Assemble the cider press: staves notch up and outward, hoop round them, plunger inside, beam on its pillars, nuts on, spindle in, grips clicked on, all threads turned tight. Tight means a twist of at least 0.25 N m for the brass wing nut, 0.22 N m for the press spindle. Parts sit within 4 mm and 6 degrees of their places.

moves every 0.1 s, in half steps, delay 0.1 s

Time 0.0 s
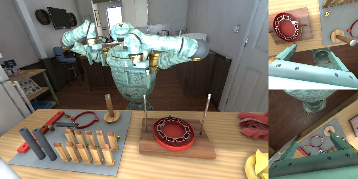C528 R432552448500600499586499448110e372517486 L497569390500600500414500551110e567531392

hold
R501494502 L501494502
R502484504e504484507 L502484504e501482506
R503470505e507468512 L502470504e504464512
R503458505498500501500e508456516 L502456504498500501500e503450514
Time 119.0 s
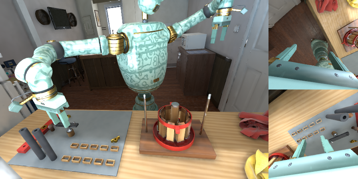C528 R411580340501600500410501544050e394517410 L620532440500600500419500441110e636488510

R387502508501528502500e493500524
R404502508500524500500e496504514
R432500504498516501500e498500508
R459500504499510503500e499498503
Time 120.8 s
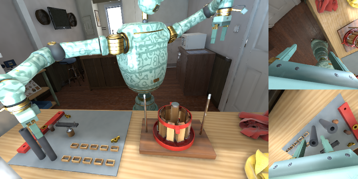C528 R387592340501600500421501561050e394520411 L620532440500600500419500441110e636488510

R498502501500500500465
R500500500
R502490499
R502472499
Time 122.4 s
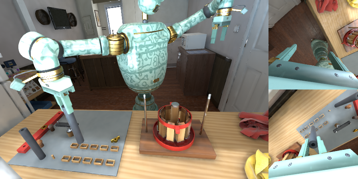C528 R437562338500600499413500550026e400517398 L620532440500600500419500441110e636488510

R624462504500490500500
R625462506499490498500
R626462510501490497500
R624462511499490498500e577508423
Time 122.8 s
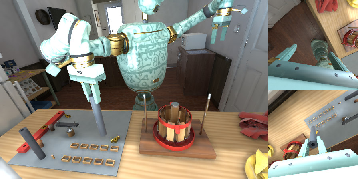C528 R464554340500600499410500543026e412521382 L620532440500600500419500441110e636488510

R625462513499490498500e585494430
R624460516500490500500e591474436
R623462518502490499500e591462445
R624460520500490500500e595454454
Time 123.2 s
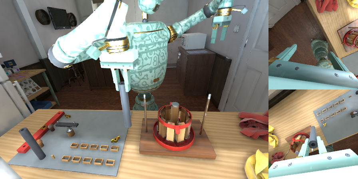C528 R491546343500600500407500536026e431517368 L620532440500600500419500441110e636488510

R622460521499490498500e597452465 Le500500500
R623460523499490498500e601456473
R620462525499490498500
R622462526500490500500
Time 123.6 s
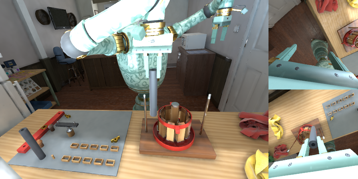C528 R514539347500600500405500530026e448509362 L620532440500600500419500441110e636488510

R621462528502490499500
R622462530501490497500
R622464533499490498500
R623468535499488498500
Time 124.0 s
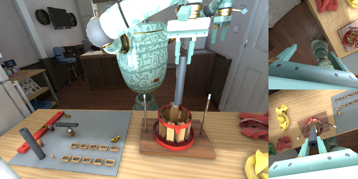C528 R540531352500600500403500523026e473502362 L620532440500600500419500441110e636488510

R615472534499490498500
R602478530499492498500
R577486522499494498500
R549496515501496497500
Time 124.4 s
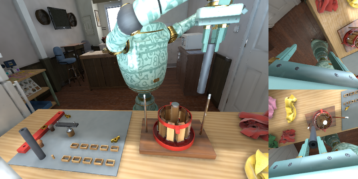C528 R565525360499600500401499516026e497495370 L620532440500600500419500441110e636488510

R524500507
R507502501502498499500
hold
R497498499
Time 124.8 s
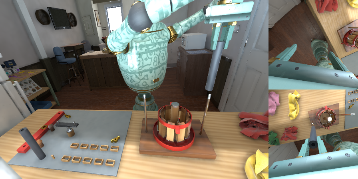C528 R572525362500600500401500514026e504494373 L620532440500600500419500441110e636488510

hold
hold
R497500490
R493504479
R491506475
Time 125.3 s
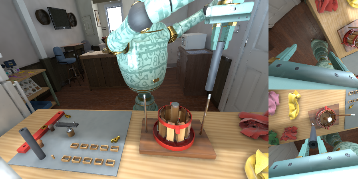C528 R571525361500600500401500514026e504494373 L620532440500600500419500441110e636488510

R492504477
R495500487
R498500496
R498504501
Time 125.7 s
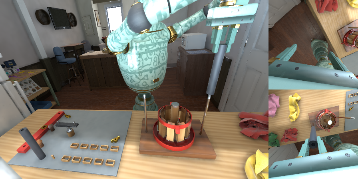C528 R570526356500600500401500514026e503495373 L620532440500600500419500441110e636488510

R499510503
R499512503
R498512501
hold
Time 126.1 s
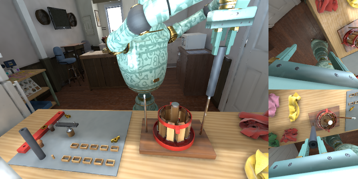C528 R570529356500600500401500514026e502497371 L620532440500600500419500441110e636488510

hold
hold
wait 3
R499496503
hold
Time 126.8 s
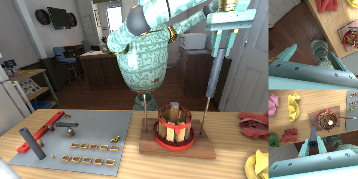C528 R570530356500600500401500514026e502497371 L620532440500600500419500441110e636488510

hold
hold
R490504503500500496500
R481512503498500492500e470532473
R483522502e474534477
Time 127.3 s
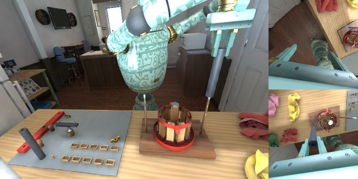C528 R570530357501600500401501514026e501498370 L620532440500600500419500441110e636488510

R491526500e490520490
R496518502
hold
hold
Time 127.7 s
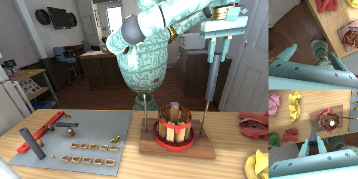C528 R568535357505600499401505514026e497504367 L620532440500600500419500441110e636488510

hold
R503508501501500506500
R511522499503500510500
R510546502
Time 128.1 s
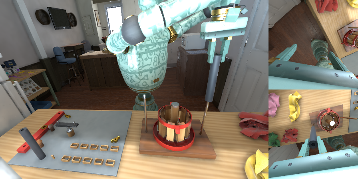C528 R569535357505600500401505514026e498504367 L620532440500600500419500441110e636488510

R505566502500500504500
R500582500
R498590501
R498594501
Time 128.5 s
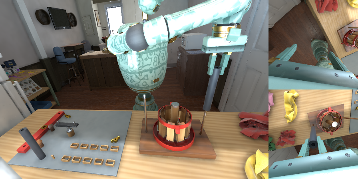C528 R570552356500600500401500514026e499515366 L620532440500600500419500441110e636488510

R498594501
R498594501
R498592501
R498578501
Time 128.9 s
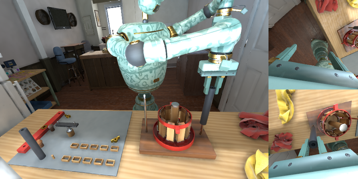C528 R570573357500600501401500514026e498528365 L620532440500600500419500441110e636488510

R498562501e498546505
R498544501
R498530501
R498512501
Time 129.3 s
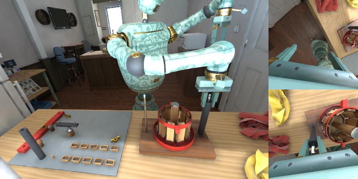C528 R570585357501600501401501514026e498535366 L620532440500600500419500441110e636488510

hold
hold
R500500500498500501524
hold
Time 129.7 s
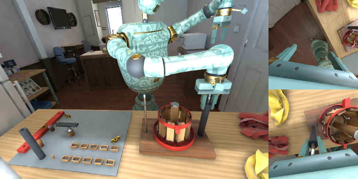C528 R570586357501600500401501514028e498536366 L620532440500600500419500441110e636488510

hold
hold
R498496501
R498478501
R498454501
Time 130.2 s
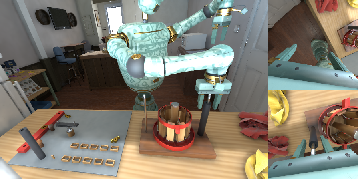C528 R570586357500600500401500514050e498534366 L620532440500600500419500441110e636488510

R496416502
R487390500500502500500
R455398497502506499500
R418426494502510499500
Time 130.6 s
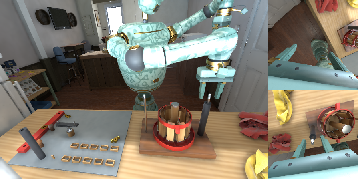C528 R569570357500600499401501514050e497526365 L620532440500600500419500441110e636488510

R385464493501514502500
R368496491501516502500
R362514492501516502500
R362520492501516502500
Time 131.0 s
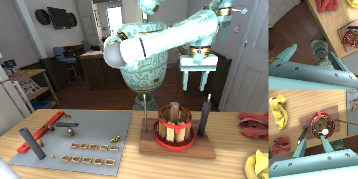C528 R544561355501600500403501525050e469523359 L620532440500600500419500441110e636488510

R365522493501516502500
R365524493501516502500e368522525
R362526492501516502500
R362526492501516502500
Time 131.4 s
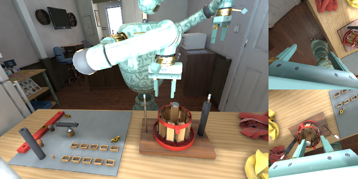C528 R516566353501600500407501536050e441527364 L620532440500600500419500441110e636488510

R362524492501516502500
R362520492501516502500
R365516493501516502500
R365514493501516502500
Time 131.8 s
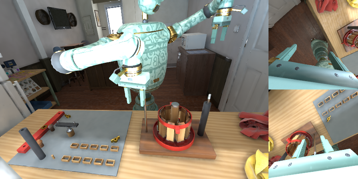C528 R486571351501600500412501547050e416524379 L620532440500600500419500441110e636488510

R365512493499516503500
R365512493499516503500
R366510492501516502500
R366510490500516500500e454474583
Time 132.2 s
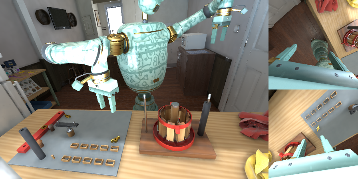C528 R461573349500600500417500556050e403518393 L620532440500600500419500441110e636488510

R366510492500516500500e466480572
R366510492500516500500e475480563
R365510493501516502500e481486553
R364510491499516503500
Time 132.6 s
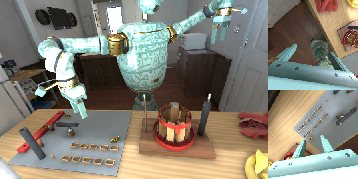C528 R428576347501600500425500566050e394512412 L620532440500600499419500441110e636488510

R367510489498514501500
R366510490500516500500
R366510490500516500500
R368510491499516503500e501510493
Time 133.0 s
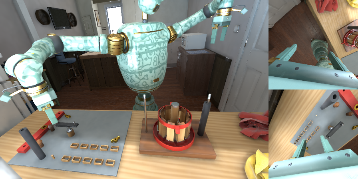C528 R399578345501600500433501575050e393511416 L620532440500600499419500441110e636488510

R379510490499514503500
R398508491500512500500
R428506493501508502500
R458504493499506503500
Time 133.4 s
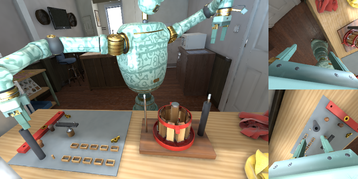C528 R375580343501600500441500581050e394513412 L620532440500600499419500441110e636488510

R482502496
hold
hold
hold
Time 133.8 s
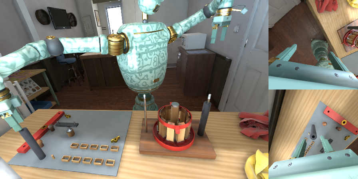C528 R371581343500600500443500582050e394513411 L620532440500600500419500441110e636488510

hold
R502500499
R503500496
hold
hold
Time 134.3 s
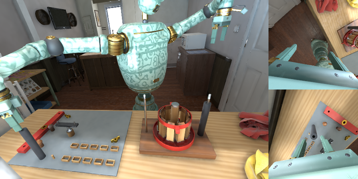C528 R371581342500600500442500582050e394513410 L620532440500600500419500441110e636488510

hold
R497514504
R496530505499500498500
R497544504
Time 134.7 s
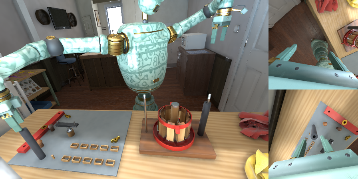C528 R371583343500600500442500582050e394514410 L620532440500600500419500441110e636488510

R499548503
R498542501
R498528501
R500512500
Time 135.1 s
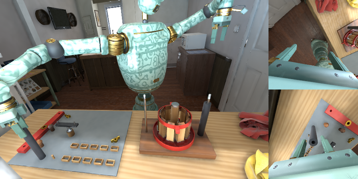C528 R371592343500600500442501582050e395517409 L620532440500600500419500441110e636488510

hold
hold
R500500500500500500460
R500500500500500500460
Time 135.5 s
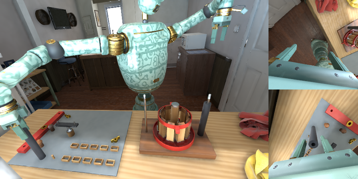C528 R371593343500600499442501582041e395517409 L620532440500600500419500441110e636488510

R501500502500500500460
hold
R500496500
R500486500
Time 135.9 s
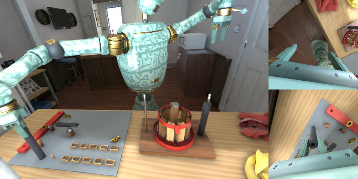C528 R371593343500600499442501582027e395517409 L620532440500600500419500441110e636488510

R500474500e498498508
R499458503
R501448502
R501456502
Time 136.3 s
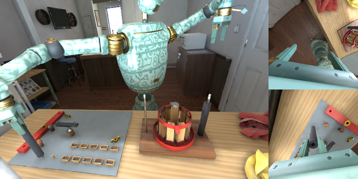C528 R371586343500600500442500582028e394515410 L620532440500600500419500441110e636488510

R502470499
R500484500
R498494501
hold
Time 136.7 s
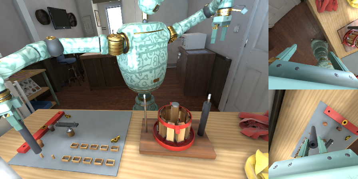C528 R371582343501600500443501582028e394514411 L620532440500600500419500441110e636488510

hold
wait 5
Re498510505
R499498503e496524509
Re495536507
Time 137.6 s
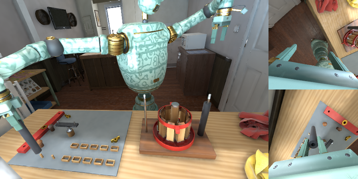C528 R371582343500600500442501582028e394515411 L620532440500600500419500441110e636488510

Re497536506
Re498534505
Re499534503
Re500536500
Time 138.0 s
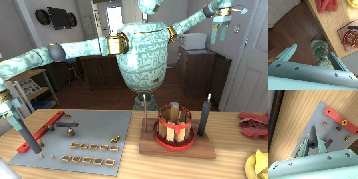C528 R371582343500600500442500582028e393524413 L620532440500600500419500441110e636488510

Re500534500
Re504534498 Le500500500
R502498499e506536499
Re507534496
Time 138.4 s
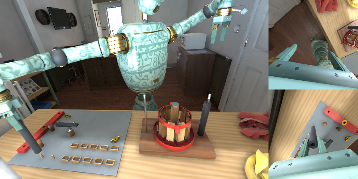C528 R371582343500600500442500582028e394531412 L620532440500600500419500441110e636488510

hold
hold
hold
R517490498500496500500
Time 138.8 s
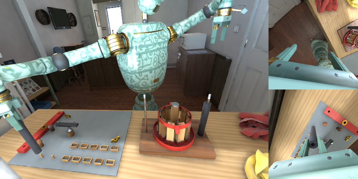C528 R371582343500600500442500582028e394534412 L620532440500600500419500441110e636488510

R536480492500494500500e497482506
R568466482500490500500e496472502
R594456477500486500500e499472494
R612448477500482500500
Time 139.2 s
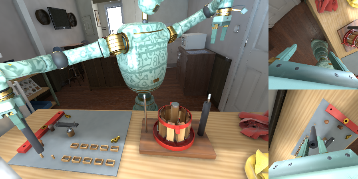C528 R378578341500600500439500579028e394531412 L620532440500600500419500441110e636488510

R618446478499480498500
R618446483499480498500
R619444489500480500500
R620444495500480500500e514488463
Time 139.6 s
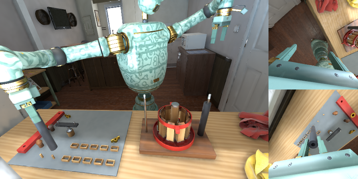C528 R402568336500600499429501570028e395526408 L620532440500600500419500441110e636488510

R620446500501480497500e520490457
R620446504501480497500e523488454
R619444511500480500500
R619444519500480500500
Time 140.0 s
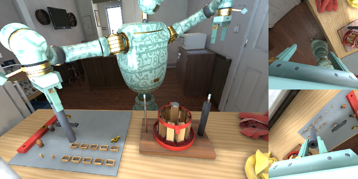C528 R428557336500600500419500559028e399523400 L620532440500600500419500441110e636488510

R617444524500480500500
R615444529499480498500
R615444537499480498500
R611444543500480500500
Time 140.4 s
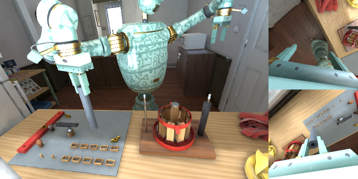C528 R456544342500600499411500545028e408518386 L620532440500600500419500441110e636488510

R609444548502480499500e558470447
R610446553501478497500e557458454 Le500500500
R606448559499480498500e558448460
R603452565500480500500e563442464
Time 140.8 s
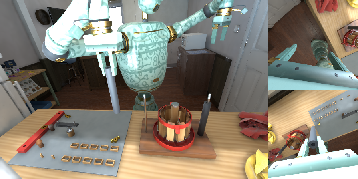C528 R479533352501600500405501530028e420510376 L620532440500600500419500441110e636488510

R600458569500480500500e570446465
R589468566500482500500e569462468
R574478558500486500500e565474472
R551488541500490500500e549484481
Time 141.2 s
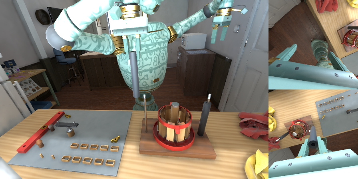C528 R499526366500600500402500517028e435502369 L620532440500600500419500441110e636488510

R531494524499494498500
R513498511
hold
hold
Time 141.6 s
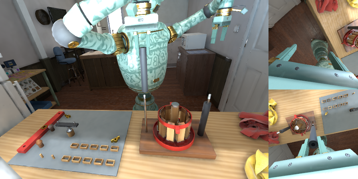C528 R505525371501600500401501514028e438501367 L620532440500600500419500441110e636488510

hold
R498500492
R495504482502500499500
R493504479
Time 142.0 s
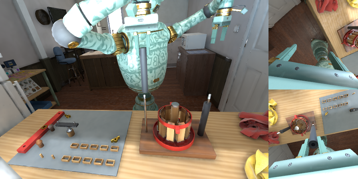C528 R505526369501600500401501514028e438501367 L620532440500600500419500441110e636488510

R493504483
R495502491500500500500
R499500498
R500504500
